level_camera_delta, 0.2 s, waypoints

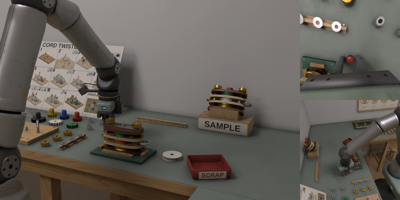R -130 421 1177, 0 100 0, 16 0 99, 36. Camera 435, 0 25 97, 100 -1 0

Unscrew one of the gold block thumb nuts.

R500476500500505500500
